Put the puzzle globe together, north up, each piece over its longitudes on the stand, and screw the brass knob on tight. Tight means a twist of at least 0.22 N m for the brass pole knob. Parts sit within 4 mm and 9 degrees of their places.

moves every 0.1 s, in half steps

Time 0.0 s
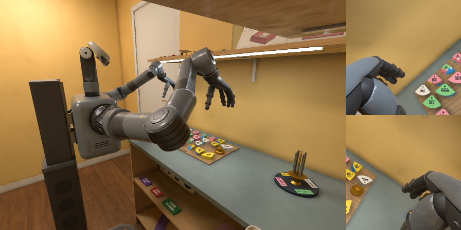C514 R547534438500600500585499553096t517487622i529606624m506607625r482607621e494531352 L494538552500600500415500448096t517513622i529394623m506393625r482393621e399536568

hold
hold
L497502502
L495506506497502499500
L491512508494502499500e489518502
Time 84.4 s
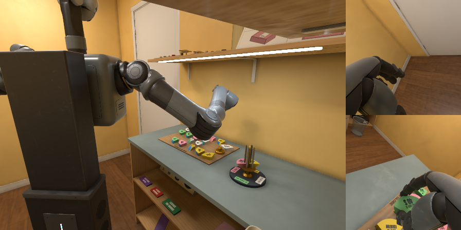C514 R544579473492600496415495552059t519547620i528594625m506653601r483593621e524541392 L307518512501600500494500400096t517513622i529394623m506393625r482393621e285512411

R579466397498476501500e529420458
R582466397498476501500e533398460
R582470397500476500500e530396470
R582476397499478498500e522410482
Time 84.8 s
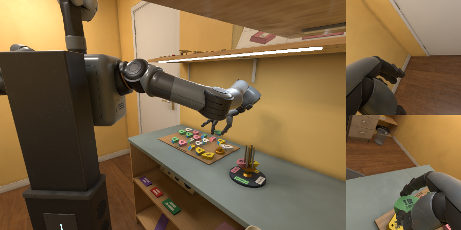C514 R562572451492600495407495535059t519547620i528594625m506653601r483593621e531522384 L307518512501600500494500400096t517513622i529394623m506393625r482393621e285512411

R581484396499478498500e517432496
R582490397500476500500e512446506
R577498403500478500500e515462519
R570504411499480498500e513466523
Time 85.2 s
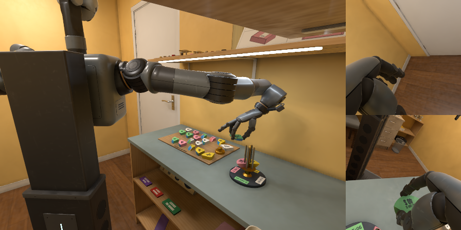C514 R579570429493600495402494519059t519547620i528594625m506653601r483593621e534510385 L307518512501600500494500400096t517513622i529394623m506393625r482393621e285512411

R553506432499486498500e511474524
R534508455499490498500e510482522
R517508476e509488516
R506506491e507492510
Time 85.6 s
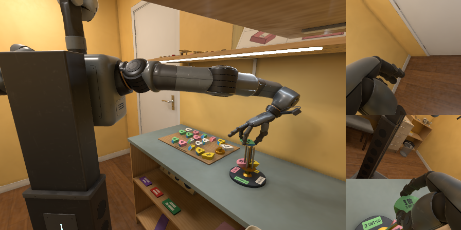C514 R585572421494600494401495513059t519547620i528594625m506653601r483593621e536505389 L307518512501600500494500400096t517513622i529394623m506393625r482393621e285512411

hold
R500502500
hold
R500500500
R500500500
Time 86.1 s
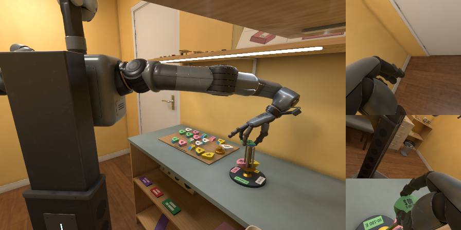C514 R585572421495600494401496513059t519547620i528594625m506653601r483593621e536505389 L307518512501600500494500400096t517513622i529394623m506393625r482393621e285512411

R500504500499498503500
R501508502500496507500e507502524
R502512503500496510500e508504533
R504512502500496507500e510506532
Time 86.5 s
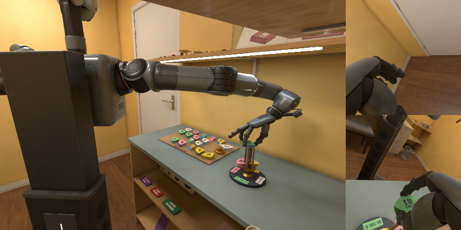C514 R585574421490599493401491511059t519547620i528594625m506653601r483593621e537506394 L307518512501600500494500400096t517513622i529394623m506393625r482393621e285512411

R501512502e505500518
R500510500e504500509
R499514498e503502508
R500520500e501506509
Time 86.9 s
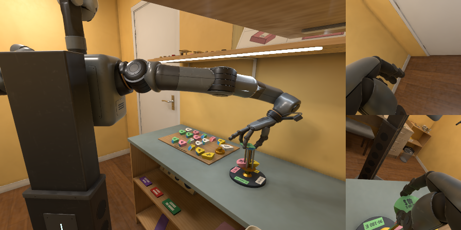C514 R586577421489599494401490510059t519547620i528594625m506653601r483593621e538506397 L307518512501600500494500400096t517513622i529394623m506393625r482393621e285512411

R500534500
R500548500500502500500
R502554499
R500552500500502500500
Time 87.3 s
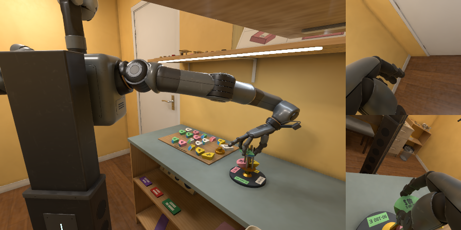C514 R586586421489599494401489510059t519548620i528594625m506653601r483593621e538512400 L307518512501600500494500400096t517513622i529394623m506393625r482393621e285512411

R500544500
R500534500
R500520500
R500510500
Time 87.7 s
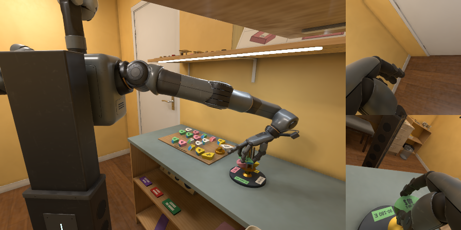C514 R586594421489599494401489511059t519548620i528594625m506653601r483593621e537518404 L307518512501600500494500400096t517513622i529394623m506393625r482393621e285512411

hold
hold
hold
Rt496482504i500498501r499508500
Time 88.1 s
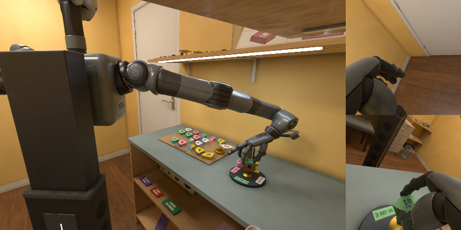C514 R586594421489599494401490511060t519547620i528594625m506653601r483594621e537519404 L307518512501600500494500400096t517513622i529394623m506393625r482393621e285512411

Rt494471505i499495502r499511499
Rt494467505i499493502r499513498
Rt499492502r499512497
Rt502509499i500497501r500503500
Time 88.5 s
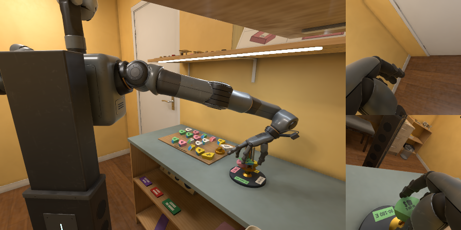C514 R585594421489599494401489511085t514521625i528592627m506653601r482609619e537519404 L307518512501600500494500400096t517513622i529394623m506393625r482393621e285512411

Rt503516498i500502500r500497501
Rt502511498i501506499r501493502
Ri501512497
Ri502515495
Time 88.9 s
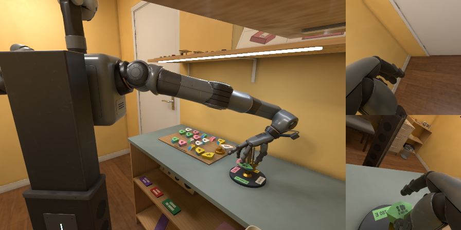C514 R586594421489599494401490511076t517535623i529602625m506653601r482603621e537519404 L307518512501600500494500400096t517513622i529394623m506393625r482393621e285512411

Rt500501500i501506498
Rt500501500i500498501
Ri500498501
Ri500499500
R500492500i500499500
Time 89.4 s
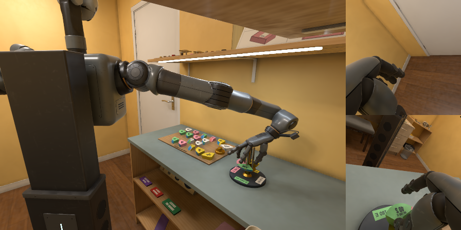C514 R586594421489599494401490511075t517536623i529603625m506653601r482603621e537519404 L307518512501600500494500400096t517513622i529394623m506393625r482393621e285512411

R500480500i500501500
R500464500i500504499
R500450500
R499436498t500500501i500502499e504446478
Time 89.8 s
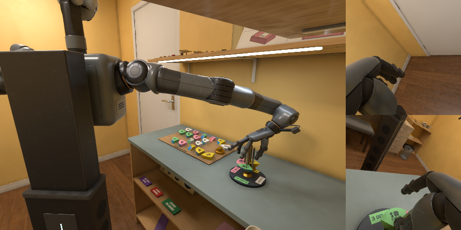C514 R586587421489599494401490511075t517536623i529603625m506653601r482603621e538513400 L307518512501600500494500400096t517513622i529394623m506393625r482393621e285512411

R500426500i500499500
R500430500
R500444500
R498462501
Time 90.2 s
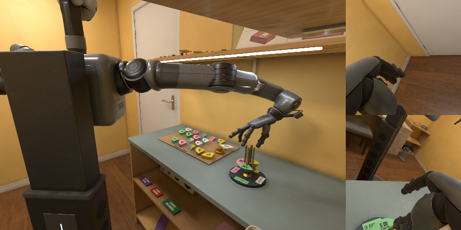C514 R586572421489599494401490511075t517536624i529602625m506653601r482603621e538502396 L307518512501600500494500400096t517513622i529394623m506393625r482393621e285512411

R498476501
R500488500
hold
hold
hold
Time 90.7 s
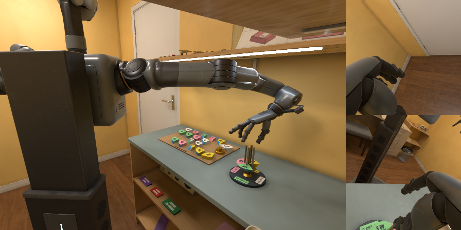C514 R586569421489599494401490511075t517536624i529602625m506653601r482603621e538500396 L307518512501600500494500400096t517513622i529394623m506393625r482393621e285512411

Re501510494
Re497524492
Re498520494
Le500498500
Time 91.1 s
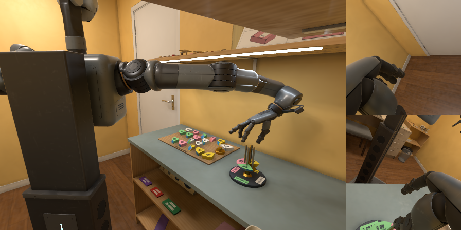C514 R586569421489599494401490511075t517536624i529602625m506653601r482603621e538503394 L307518512501600500494500400096t517513622i529394623m506393625r482393621e285513411

Re498506497
R500500500 Le501496497
hold
hold
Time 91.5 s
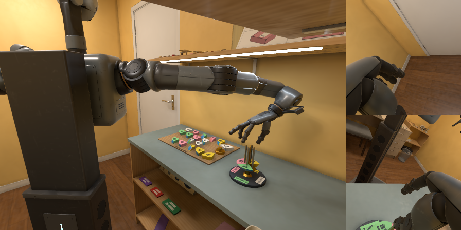C514 R586570421489599494401489511075t517536624i529602625m506653601r482603621e537505394 L307518512501600500494500400096t517513622i529394623m506393625r482393621e285512411

R494496516500504500500e501484502
R486500532500510500500e502476503
R475500556499518498500e499480498
R465500580499526498500
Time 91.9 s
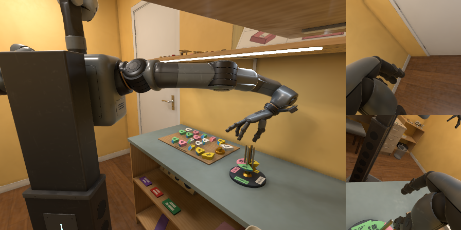C514 R583569428489599494402490519075t517536624i529602625m506653601r482603621e537501394 L307518512501600500494500400096t517513622i529394623m506393625r482393621e285512411

R454504599499532498500
R449508613500536500500
R447518617500538500500
R450530617499538498500e503508508
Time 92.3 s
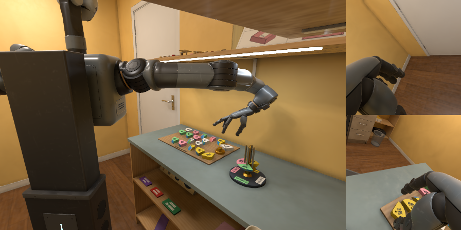C514 R572572452488599495410492544075t517536624i529602625m506653601r482603621e537502393 L307518512501600500494500400096t517513622i529394623m506393625r482393621e285512411

R451546612499536498500e505508518
R452558611500536500500e505516525
R453562608502536499500e506528530
R453564608502534499500e506530537
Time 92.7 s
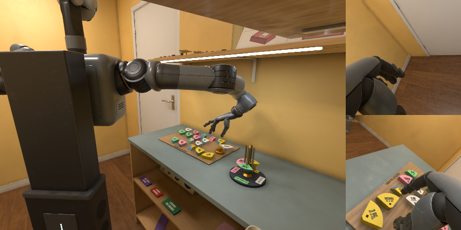C514 R561583476488599497425493566075t517536624i529602625m506653601r482603621e539505399 L307518512501600500494500400096t517513622i529394623m506393625r482393621e285512411

R453566608500534500500
R454564607501534497500
R458558597501530497500
R464548581502526499500
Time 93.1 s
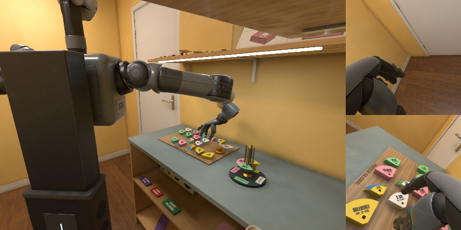C514 R551597498488599498444495583075t517536624i529602625m506653601r482603621e539514408 L307518512501600500494500400096t517513622i529394623m506393625r482393621e285512411

R475534559502518499500
R483522536502512499500
R492510517
hold
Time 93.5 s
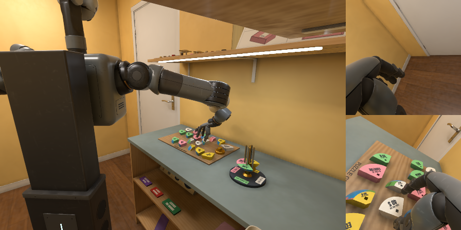C514 R547602507488599500452494588075t517536624i529602625m506653601r482603621e538519413 L307518512501600500494500400096t517513622i529394623m506393625r482393621e285512411

hold
hold
R492508498
R483514500
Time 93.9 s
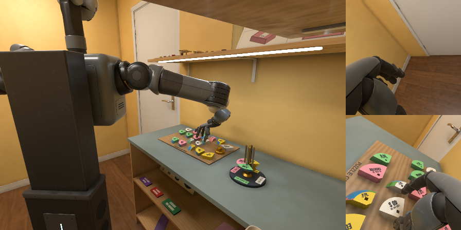C514 R546603507488599500452494588075t517536624i529602625m506653601r482603621e538519412 L307518512501600500494500400096t517513622i529394623m506393625r482393621e285512411

R477522499
R474528498
R482532498e498510504
R491530501
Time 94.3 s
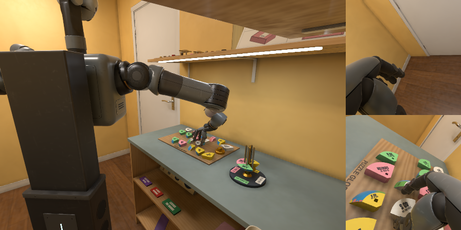C514 R541610507488599500452494588075t517536624i529602625m506653601r482603621e537521412 L307518512501600500494500400096t517513622i529394623m506393625r482393621e285512411

R498522501
R500514500
R502506499
hold
hold
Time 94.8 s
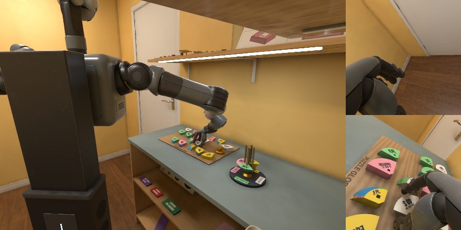C514 R541612507488599500452494588075t517536624i529602625m506653601r482603621e537524413 L307518512501600500494500400096t517513622i529394623m506393625r482393621e285512411

hold
Rt502510497i500498500r501492500
R500500500
Ri500497500r501492500
Ri500496500
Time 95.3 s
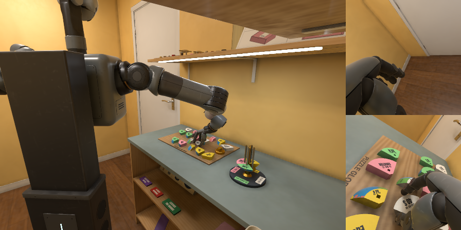C514 R541612507488599500452494588065t518545621i528599625m506653601r483595621e537524413 L307518512501600500494500400096t517513622i529394623m506393625r482393621e285512411

Ri500495500
Rt500501500i500495500
Rt500503499i499493500
Rt500504499i499492500
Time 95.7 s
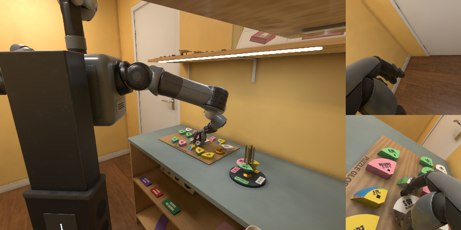C514 R541612507488599500452494588063t518545622i528595624m506653601r483593621e537524413 L307518512501600500494500400096t517513622i529394623m506393625r482393621e285512411

Rt500506498i499490500
Rt501508496i499490501
Rt502508496
Rt502507496i499492502
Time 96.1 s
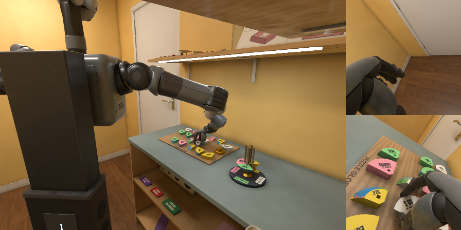C514 R541612507488599500452494588061t517545621i528592625m506653601r483593621e537524413 L307518512501600500494500400096t517513622i529394623m506393625r482393621e285512411

hold
R500494500
R500488500
R500478500
